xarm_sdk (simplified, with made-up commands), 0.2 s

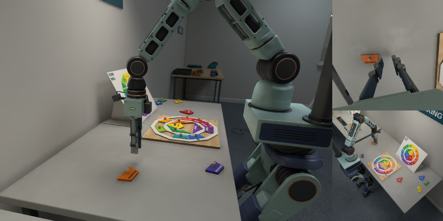R 494 163 78, 1 0 -100, 7 -100 1, 32. Base. Camera 260 827 427, 18 -94 -29, -98 -20 4
arm.set_servo_cartesian([494.4, 162.6, 77.9, 179.7, -0.3, 3.7])
arm.set_gripper_position(195)
base.move(0.0, 0.0, 0.0)

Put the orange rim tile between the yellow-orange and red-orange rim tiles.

arm.set_servo_cartesian([504.0, 208.4, 69.6, 180.0, -0.6, -3.7])
base.move(0.0, 0.1, 0.0)
